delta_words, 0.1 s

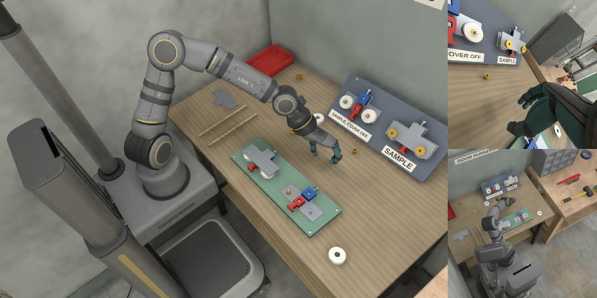R 146 809 591, 0 100 -2, 86 -1 -52, 37, tips 12 15 104, 18 64 106, 3 64 105. Base. Camera 891, -13 77 62, 99 17 0

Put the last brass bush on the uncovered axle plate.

R right 64 down 2 away 37 tipaway 1 ccw 14 open 1t500500500i500500500m500500500 B500500500
